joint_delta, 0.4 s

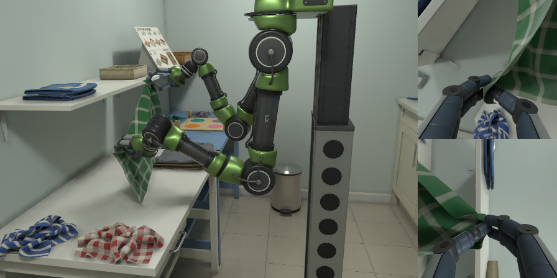R joints 5 19 139 19 -114 -15, 606 -172 1270, 92 38 -8, 5 9 99, 0, tips 0 -4 142, 12 4 144, -12 6 145. L joints 7 -1 123 37 -90 3, 603 155 1072, 92 -33 -19, -33 -47 -82, 0, tips 0 4 145, 12 -2 147, -12 -5 147. Torso joints 658. Base. Camera 19 1291 1451, 22 -94 -28, -98 -22 -3

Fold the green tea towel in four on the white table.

R537464467525507461500t500516491i500488494m500485493 L535555545426384380501t500474483i500521488m500521488 B500500500
